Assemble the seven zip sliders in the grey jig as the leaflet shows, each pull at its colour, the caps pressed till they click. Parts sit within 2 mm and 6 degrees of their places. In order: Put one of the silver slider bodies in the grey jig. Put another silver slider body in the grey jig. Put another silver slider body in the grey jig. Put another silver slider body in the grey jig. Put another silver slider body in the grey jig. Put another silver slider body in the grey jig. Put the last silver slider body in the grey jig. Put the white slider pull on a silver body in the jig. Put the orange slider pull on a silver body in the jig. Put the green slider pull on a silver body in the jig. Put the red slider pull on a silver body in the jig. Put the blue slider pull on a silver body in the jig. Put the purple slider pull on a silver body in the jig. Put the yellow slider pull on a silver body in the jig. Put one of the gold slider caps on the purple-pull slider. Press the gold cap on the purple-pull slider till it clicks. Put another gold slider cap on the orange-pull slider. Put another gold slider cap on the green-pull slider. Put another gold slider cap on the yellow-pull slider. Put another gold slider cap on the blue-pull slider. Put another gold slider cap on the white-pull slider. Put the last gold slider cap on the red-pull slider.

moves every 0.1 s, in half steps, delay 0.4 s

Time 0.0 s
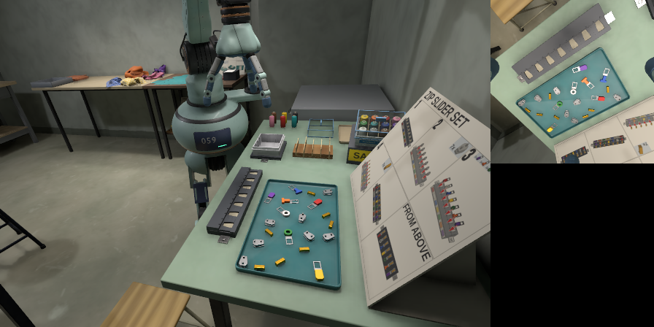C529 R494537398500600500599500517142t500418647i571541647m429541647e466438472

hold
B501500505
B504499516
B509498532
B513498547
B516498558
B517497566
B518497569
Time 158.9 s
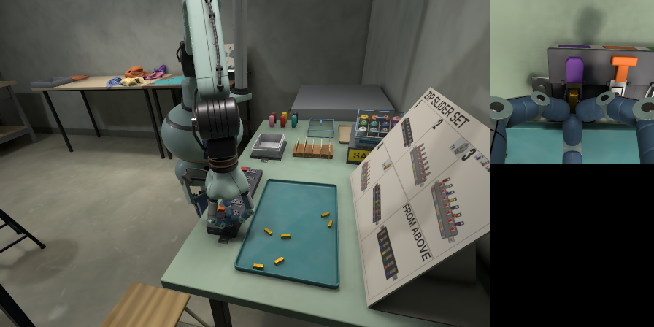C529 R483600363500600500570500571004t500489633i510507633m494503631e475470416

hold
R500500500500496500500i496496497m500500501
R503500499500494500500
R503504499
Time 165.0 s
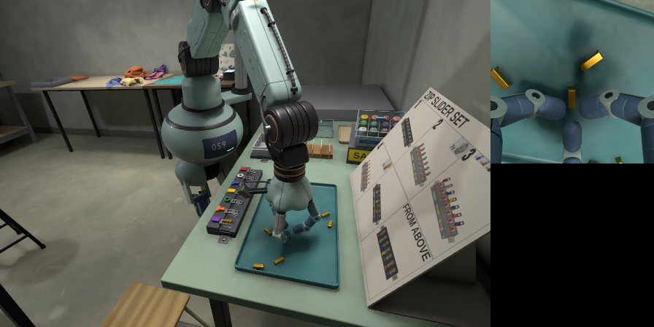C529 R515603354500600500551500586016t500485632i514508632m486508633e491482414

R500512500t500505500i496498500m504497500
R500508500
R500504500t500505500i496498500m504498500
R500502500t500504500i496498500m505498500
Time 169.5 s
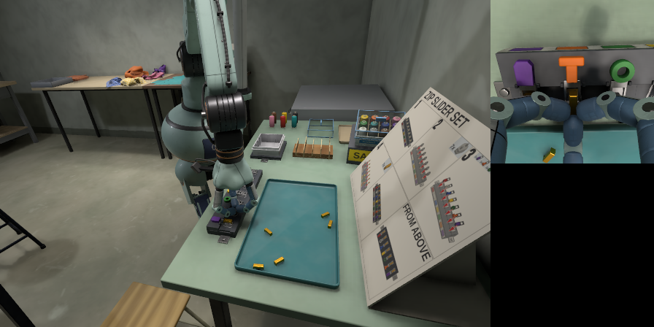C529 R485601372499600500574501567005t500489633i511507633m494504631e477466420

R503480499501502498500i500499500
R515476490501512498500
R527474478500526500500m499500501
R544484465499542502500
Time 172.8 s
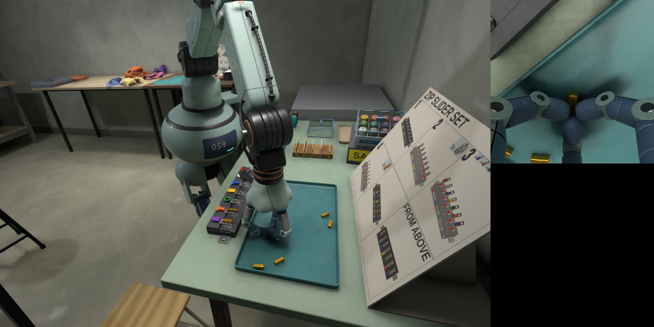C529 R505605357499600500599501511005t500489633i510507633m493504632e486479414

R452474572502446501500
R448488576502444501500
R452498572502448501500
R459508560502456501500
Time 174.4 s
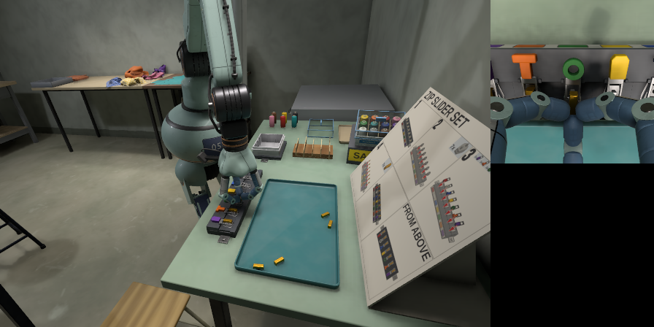C529 R488599382500600500571500570005t500489633i510507633m494505632e479461425

R500508500
R500508500
R500508500
hold
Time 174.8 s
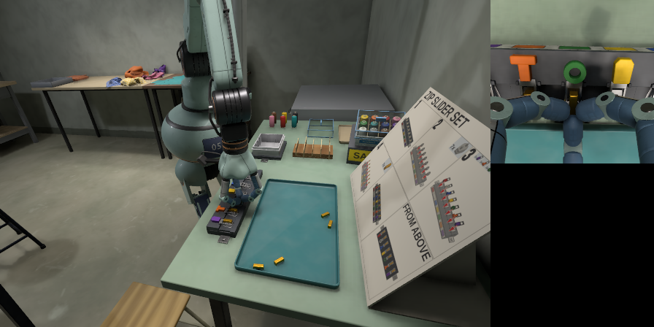C529 R488601382500600500570500571005t500489633i510507633m494505632e479462424

hold
R500504500t500502499i498497499
R500500500t500501500i499500500m500500501
Rt500498500i502501500m498501500
R500500500t500495500i504502500m496502500
R500498500i504502500
R500492500t500497500m495503501
R500482500i501500500m496502501
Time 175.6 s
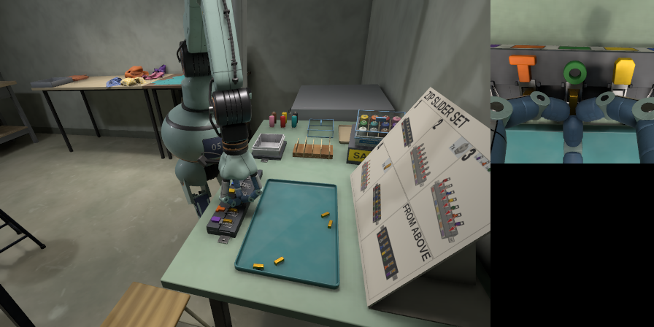C529 R488601382500600500570500571005t500489633i510507633m494504631e479462424

R502476496500498500500
R510474476500488500500m498501501
R524476451500474500500
R537486427500462500500
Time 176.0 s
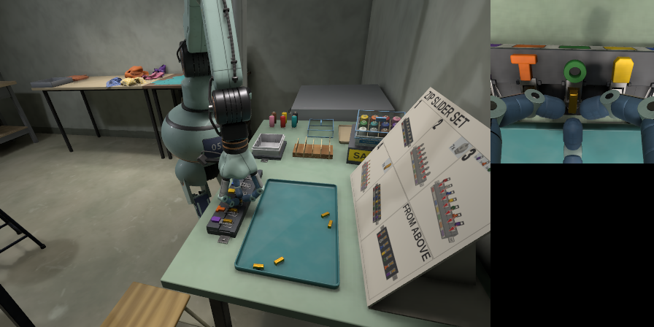C529 R488600382500600500570500571014t500484633i513509633m489507631e479462424

R544494410500454500500
R549498399500448500500m499500500
R553502392500444500500
R547508403500450500500
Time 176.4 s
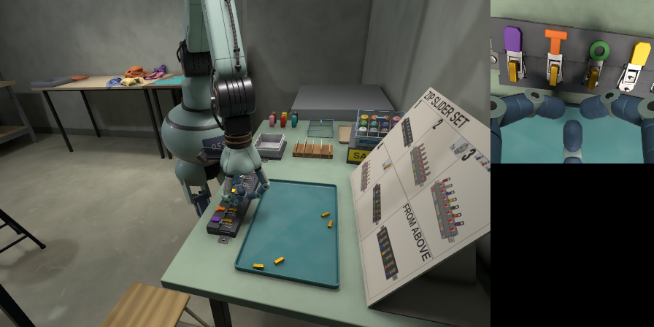C529 R491595377500600500563500578016t500484633i514509633m487508632e479461425

R541514415498456499500
R530524435498466499500
R522532450498476499500
R514534469498486499500
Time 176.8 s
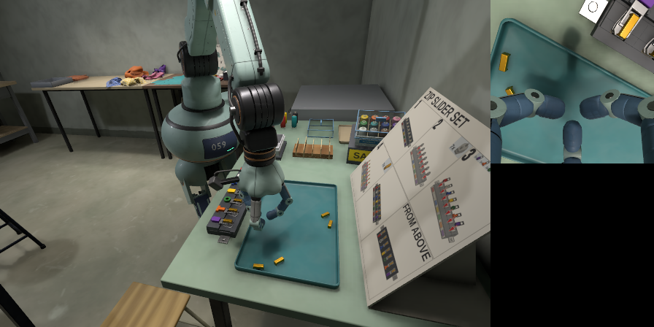C529 R503594352499600500525500597016t500484633i514509633m486508632e483473417

R508528486498492499500
R503516495
hold
hold
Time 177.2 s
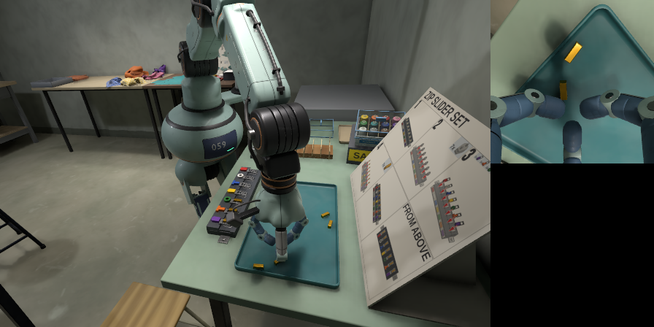C529 R508600339499600501502499600016t500484633i514509633m486508632e486488409

hold
R500506500
R500512500
R500514500
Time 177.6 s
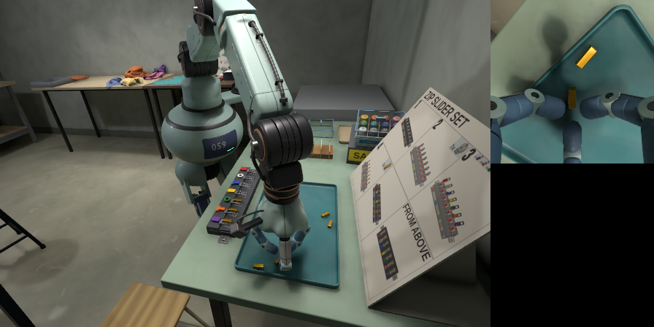C529 R509603338499600500499500600016t500484633i514509633m486508632e487492407

R500512500t500505500i495497500m504498500
R500508500
R500504500t500505500i495497500m504498500
R500502500t500505500i495497499m504497500
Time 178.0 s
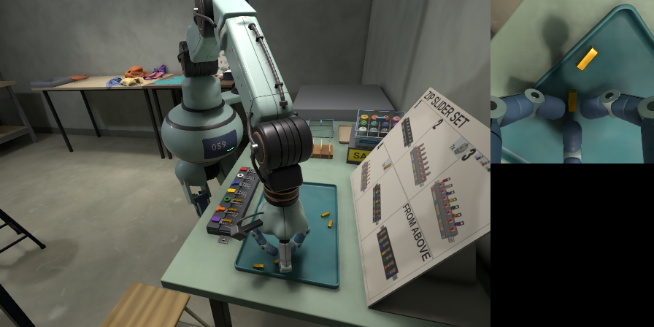C529 R509604338500600500499500600016t500484633i514509633m486508632e487493407

Rt500499500i500499499m504497500
Rt500499499m504497500
Rt500502498i498497498m501500499
R500500500t500504498i495497497m502499498
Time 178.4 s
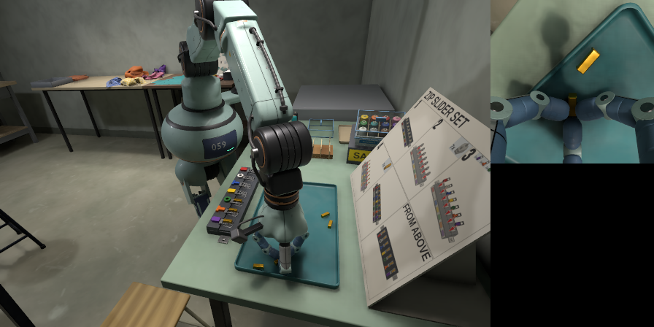C529 R509606338500600500500500600008t500488633i510507634m490506633e487494407

R500496500
R499488502
R499478506500502500500i496496497
R495466518500508500500
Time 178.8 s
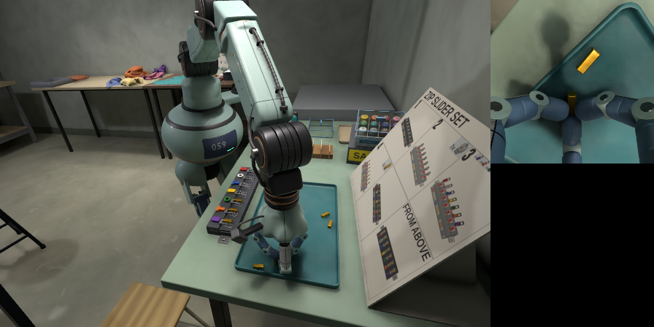C529 R509606338500600500500500600006t500488633i510506633m493504632e487494407

R489458533500516500500
R481460558500526500500
R473468581500536500500
R466480602500544500500
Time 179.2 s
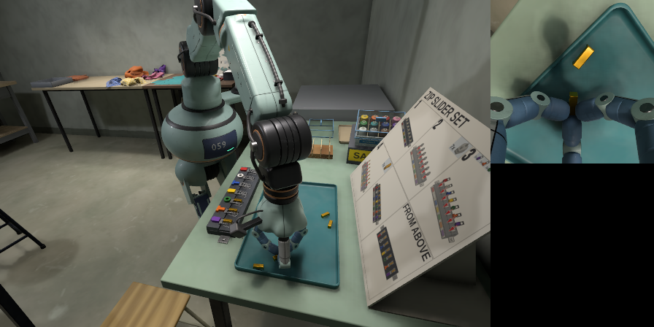C529 R509603339500600500500500600005t500488633i509507634m492504632e487492408

R461492615502550501500
R461498615502550501500
R464500606502548501500
R468502594502542501500m501500500
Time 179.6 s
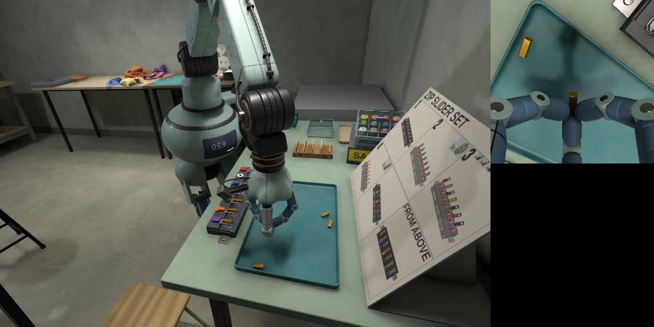C529 R505595351500600499519501598005t500488633i509507634m492504632e485476415

R471506584503536499500
R477510565503528499500
R483514550502522501500
R491518529502512501500
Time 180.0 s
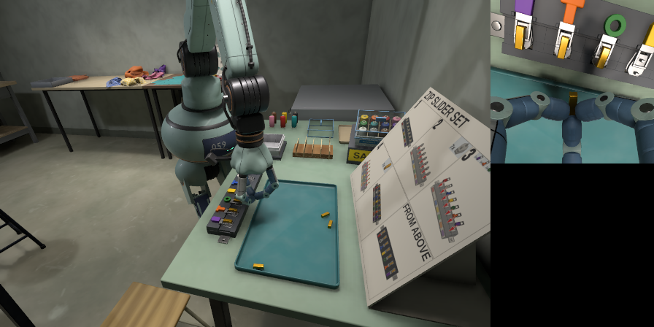C529 R496594378500600499557501582005t500488633i509507633m492504632e482462425

R497520510502504501500
R499514502
Ri496495496
hold
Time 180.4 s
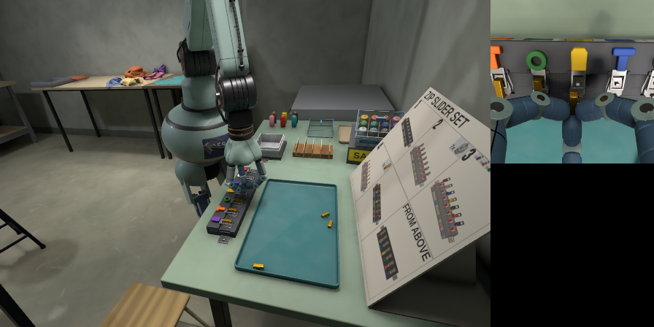C529 R492596390500600499571500570005t500489633i509507634m492504632e480457430

hold
R497502501500496500500
R497506501500492500500
R497508501
R500508500
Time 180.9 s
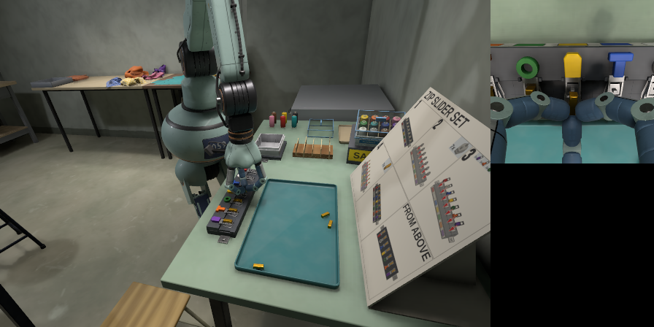C529 R492599391500600500572500569005t500489633i509507633m492504632e481458428

R500508500
R500506500
R500508500
R500508500
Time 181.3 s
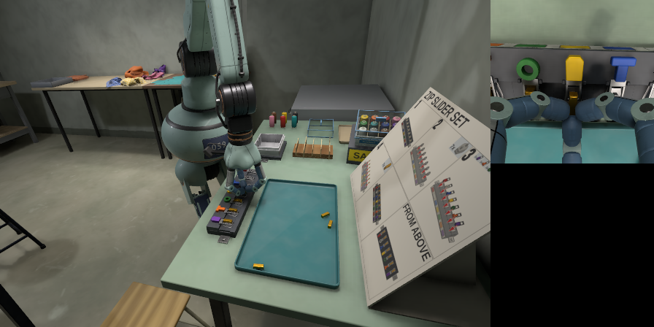C529 R491600392500600500570500571005t500489633i509507633m492504632e481459428

R500508500
hold
hold
hold
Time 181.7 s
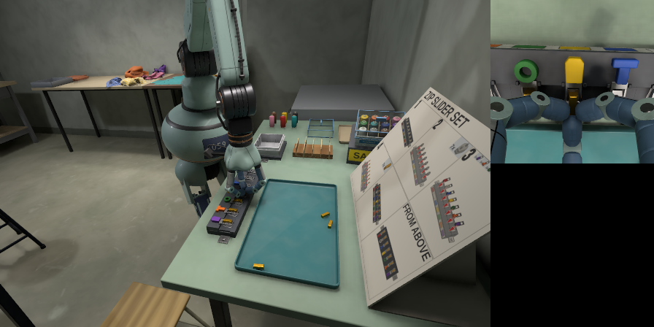C529 R491601392500600500570500571005t500489633i509507633m493504632e481459427

R500502500t500502499i498497498
R500500500t500501500i499500500
Rt500498500i502501500m498501500
R500500500t500495500i504502500m496502500
R500496500i504502500
R500492500t500497500m495503501
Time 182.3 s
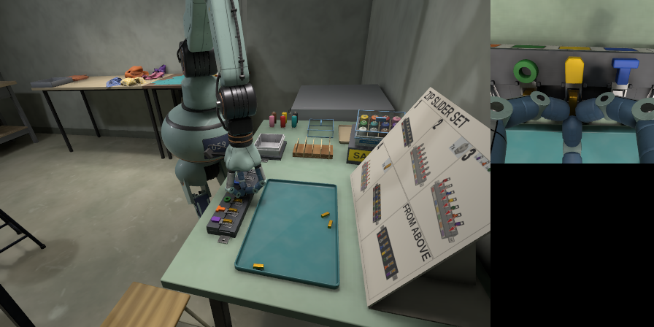C529 R491601392500600500570500571005t500488633i509507633m493504632e481460427

R500484500i502500500
R503476499
R524472488500498500500
R552476475500496500500
R576486464500494500500
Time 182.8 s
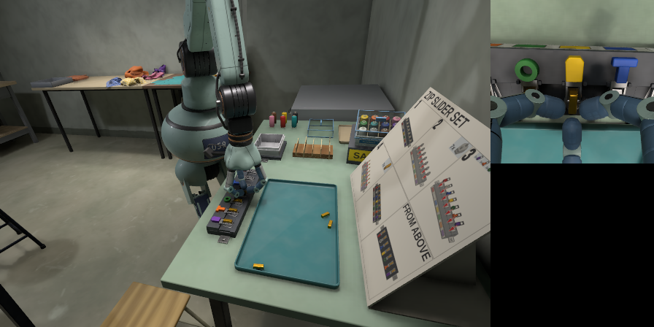C529 R491600392500600500570500571014t500484633i513509633m489506632e481459428

R594494455500492500500
R609498449498494499500
R612502447498496499500
R601508452500496500500
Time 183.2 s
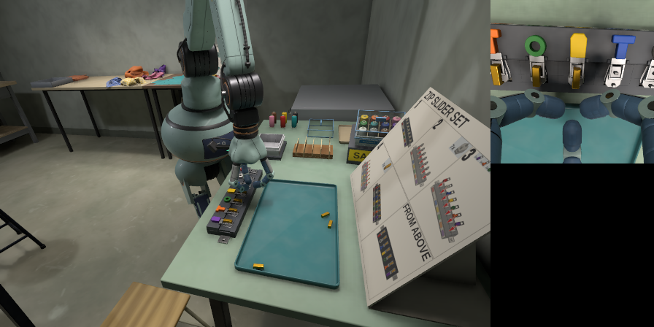C529 R495595390500600500569500572016t500484633i514508633m487508632e482457430

R589514457
R570522467499498497500
R552530475
R531532485
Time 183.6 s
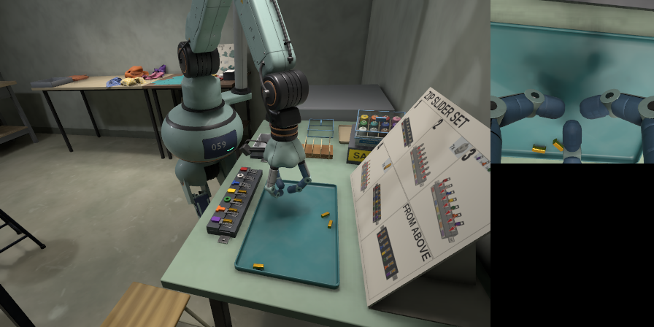C529 R519594378499600500566501575016t500484633i514508633m487508633e493465428

R515528492
hold
R500506500
R500500500
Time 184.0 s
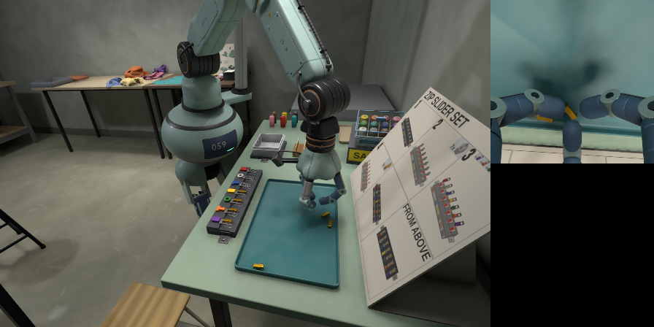C529 R535599371499600500564500577016t500484633i514508633m487508633e501476423

hold
R500500500
R500506500
R500512500
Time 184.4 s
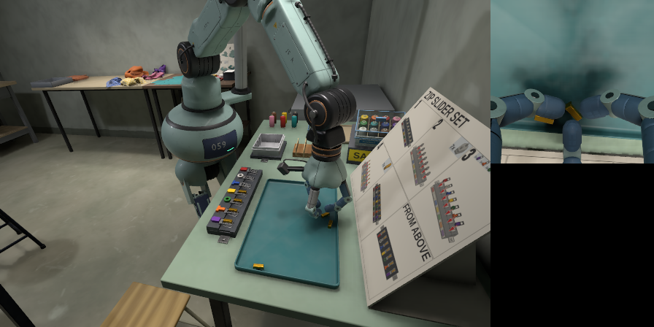C529 R537602370500600500564500577016t500484633i514508633m487508633e502479422

R500512500
R500510500
R500506500
R500504500
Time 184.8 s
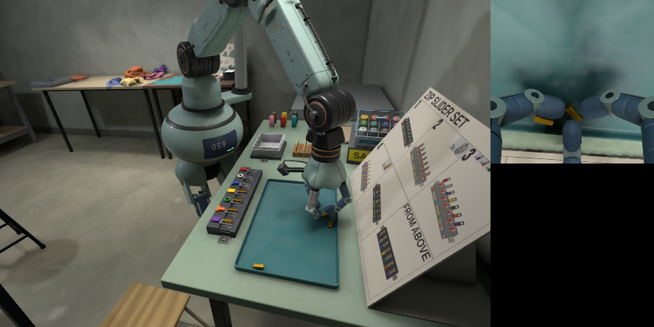C529 R537603370500600500564500577016t500484633i514508633m487508633e502479422

hold
hold
R497502501m499501501
hold
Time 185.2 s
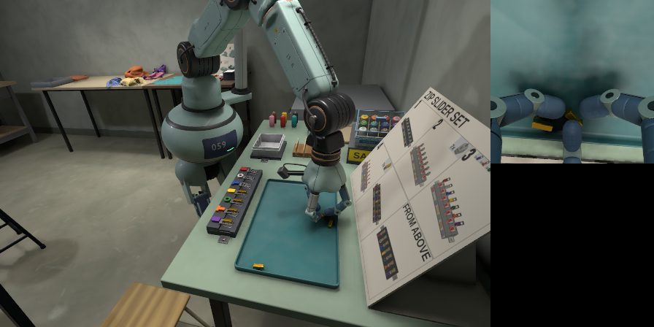C529 R537605370500600500564500577016t500484633i514508633m487508632e503481421

R492500502
R488502505
R486502506
R484500505
R489498503
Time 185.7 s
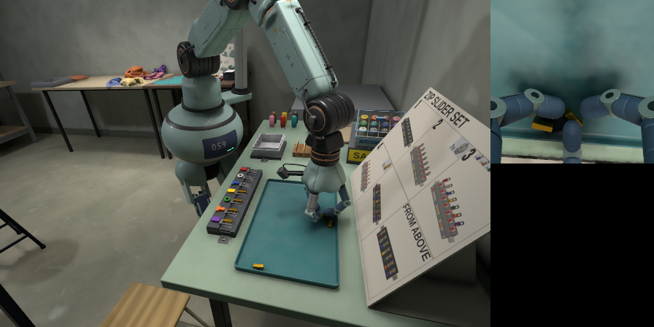C529 R537605370500600499564500577016t500484633i514508633m487508632e503481421

R497496501
R500490500500498500500
R502484501500492500500
R506484501500476500500
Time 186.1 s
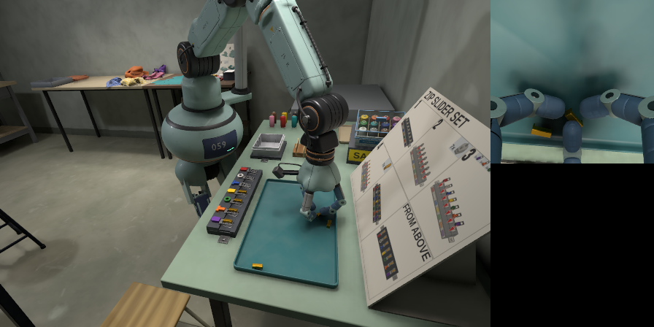C529 R534605371500600499564500577017t500484633i514508633m486508632e501479421

R511490501500462500500
R513496500500452500500
R515498501500446500500
R513500500500450500500
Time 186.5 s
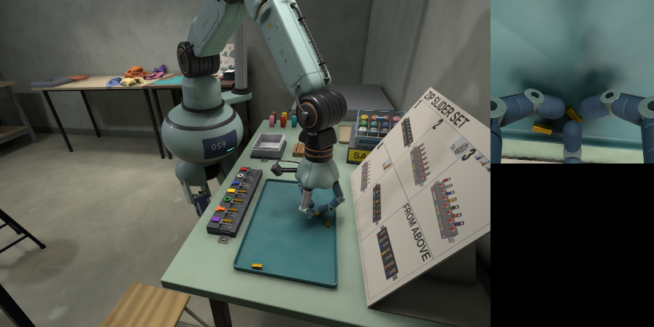C529 R533603371500600499562500578017t500484633i514508633m486508633e501477422

R511502501500458500500
R508506502500468500500
R506508501500480500500
R503504499500490500500
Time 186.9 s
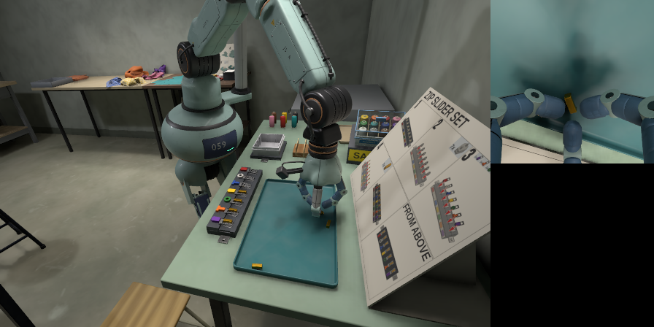C529 R536601371500600499532500595017t500484633i514508633m486508633e502477423

hold
R500500500
hold
hold
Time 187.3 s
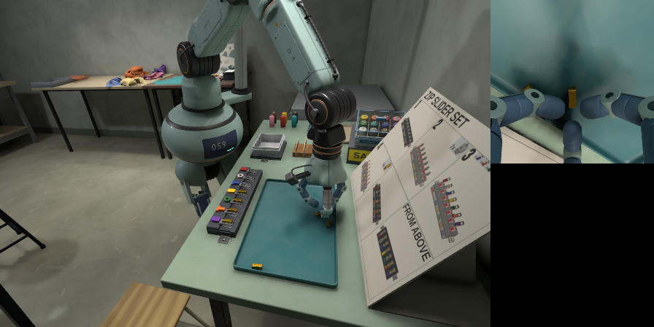C529 R538603372500600500508500600017t500484633i514508633m486508633e503479423

R500506500
R500512500
R500514500
R500512500t500505500i496497500m505497500
R500508500
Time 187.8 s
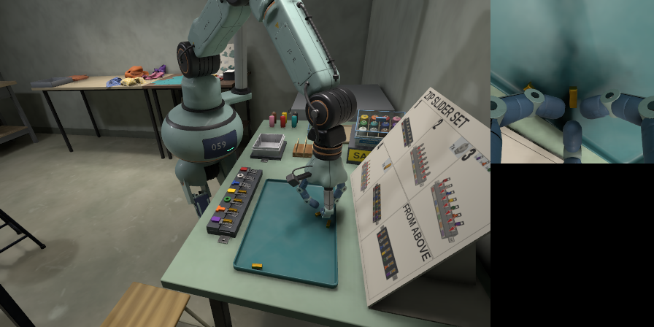C529 R538603372500600499506501600017t500484633i514508633m486508633e503479423

Rt500505500i495497500
R500502500t500505500i495497500m505497500
Rt500500499i499500499m505497499
Rm505497499
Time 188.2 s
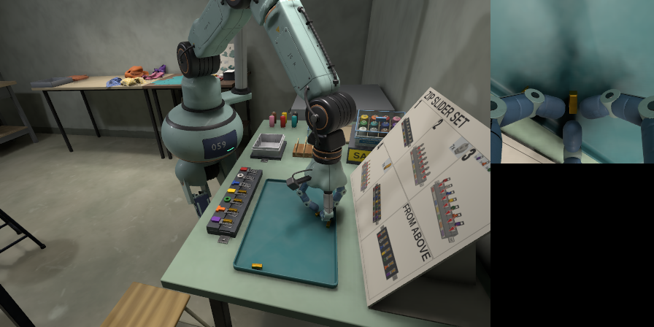C529 R538605372500600500507500600017t500484633i514508633m486508633e503480422

Rt500502498i497497497m502499498
R500500500t500504498i495497497m501499498
R500496500
R499488502i496496498
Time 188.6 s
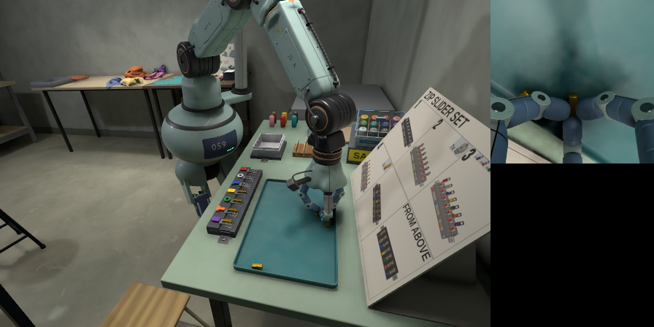C529 R538606371500600499507501600006t500489634i510507634m492505633e504481422

R496478503
R486466509500504500500
R474458518500512500500i497495497
R454460532500522500500
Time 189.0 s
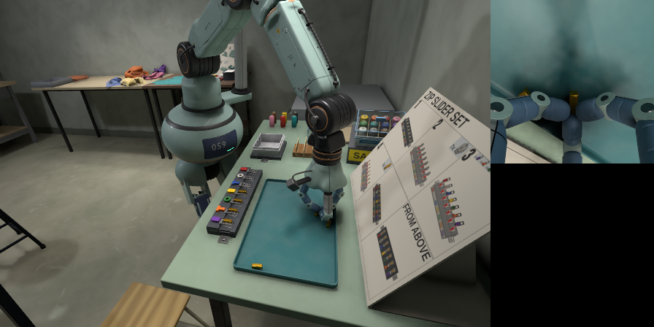C529 R538606372500600499507501600004t500489633i510507633m494504632e504481422

R433468544502530501500
R415480557502540501500
R403492564502546501500
R404498565502546501500i497494496m501501500
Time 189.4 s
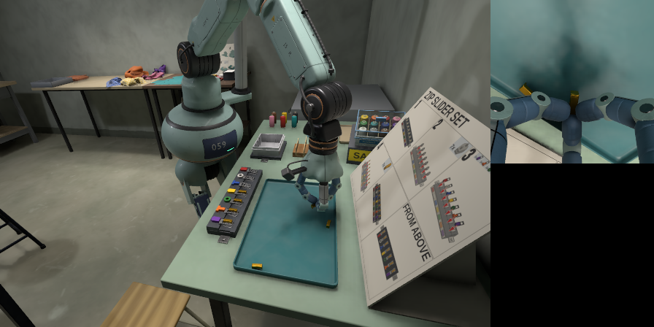C529 R536600373500600499509501600004t500489633i509507634m493503632e501474425

R412500559502544501500
R423502552501540503500
R433506546501534503500
R444510536500528500500
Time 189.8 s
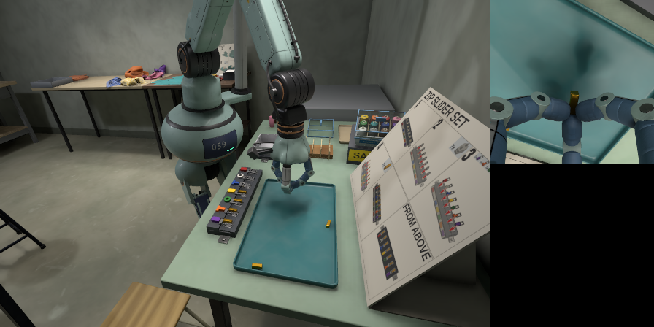C529 R518594385500600499538500592004t500489633i509507634m493503632e492461431

R459514526500522500500
R476518515502514501500
R490518506
R499512502
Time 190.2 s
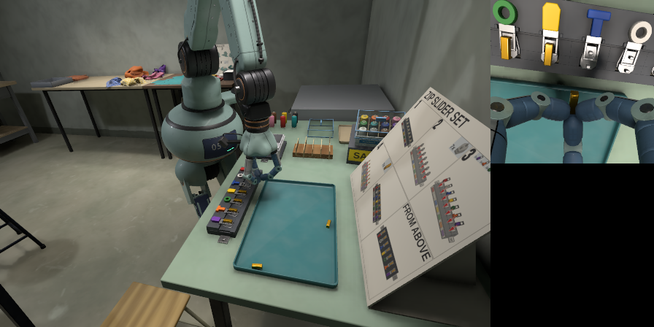C529 R500595397500600500564500577004t500489633i509507634m494504632e485455434

Ri497494497m500499501
R500500500
hold
R500500500500498500500
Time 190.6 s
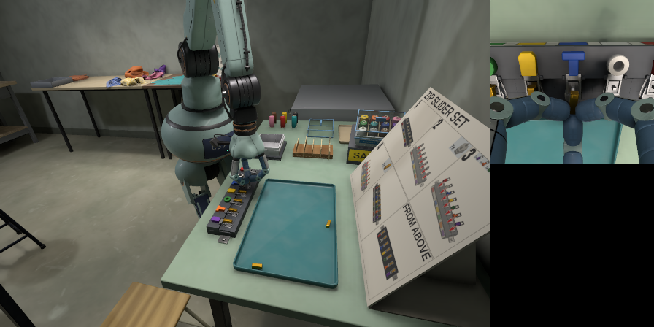C529 R494598401500600500572500569004t500489633i509507634m494504632e483455433

R502502501500486500500
R502506501500474500500
R500508500500480500500
R500508500
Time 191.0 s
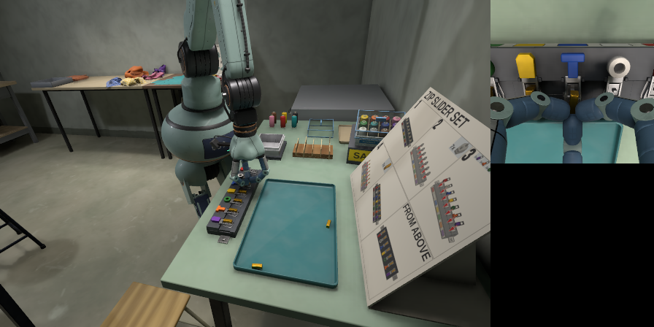C529 R494599401500600500572500569004t500489633i509507634m494504633e483456432

R500508500
R500506500
R500508500
R500508500
